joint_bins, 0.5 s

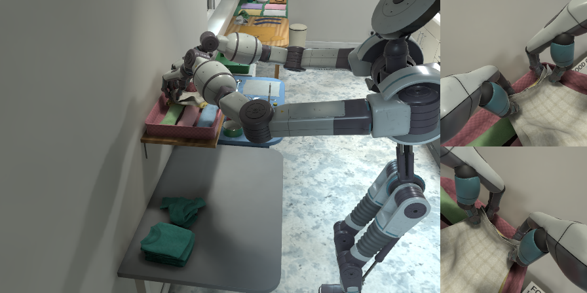R joints 78 45 -48 74 67 -61 4, 907 -350 1122, 11 12 -99, 95 26 14, 6, tips 22 46 153, 30 72 155, 6 72 154. L joints 92 2 -70 61 43 -65 46, 906 -221 1133, 11 -11 -99, -96 25 -13, 1, tips 22 -47 154, 29 -70 155, 6 -68 154. Torso joints 537. Base. Camera 456 1285 1892, 13 -82 -56, -99 -15 -1

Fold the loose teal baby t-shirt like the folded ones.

130 129 131 130 128 130 128 55 128 123 128 128 133 128 128 133 128 130 129 130 131 125 129 130 51 128 138 128 128 119 128 128 119 128 128 128 128 128
